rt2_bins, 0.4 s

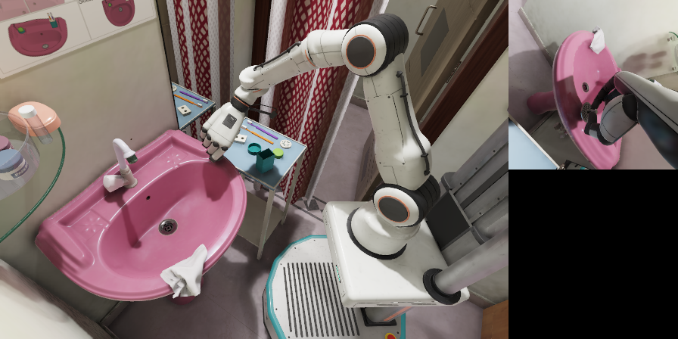R 544 -328 837, 39 -16 -91, 37 93 -1, 0, tips 25 51 154, 26 80 157, 9 64 89, -15 61 80, -31 59 72. Base. Camera 478 379 1572, -8 -65 -75, -100 4 7

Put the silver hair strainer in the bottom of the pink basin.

0 179 188 100 128 128 122 255 128 128 128 128 128 128 128 128 128 128 128 128 128 128 128 128 128 128
